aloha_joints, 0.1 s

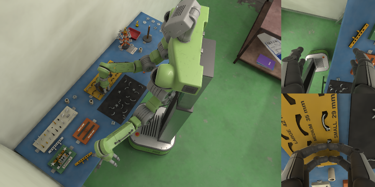R joints -28 1 29 73 148 115 18, 478 44 11, 9 17 -98, -89 46 0, 0, tips 19 -8 131, 18 6 131, -18 7 131, -18 -7 131. L joints 57 -22 80 53 124 144 -124, 297 532 129, 0 0 -100, 98 -18 0, 126, tips 18 74 147, 18 -74 147, -18 -74 147, -18 74 147. Torso joints 738. Base. Camera 150 791 1505, 2 -47 -88, -97 -21 9
[0.998, -0.384, 1.399, 0.918, 2.155, 2.505, -2.162, 1.00, 0.018, 0.074, 0.147, 0.018, -0.074, 0.147, -0.018, -0.074, 0.147, -0.018, 0.074, 0.147, -0.484, 0.012, 0.514, 1.271, 2.590, 2.002, 0.316, 0.00, 0.019, -0.008, 0.131, 0.018, 0.006, 0.131, -0.018, 0.007, 0.131, -0.018, -0.007, 0.131, 0.738, 0.000, 0.000, 0.000]

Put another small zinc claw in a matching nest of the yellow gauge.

[0.998, -0.384, 1.399, 0.918, 2.155, 2.505, -2.162, 1.00, 0.018, 0.074, 0.147, 0.018, -0.074, 0.147, -0.018, -0.074, 0.147, -0.018, 0.074, 0.147, -0.484, 0.012, 0.514, 1.271, 2.589, 2.002, 0.315, 0.06, 0.019, -0.013, 0.131, 0.018, 0.012, 0.131, -0.018, 0.012, 0.131, -0.018, -0.012, 0.131, 0.738, 0.000, 0.000, 0.000]
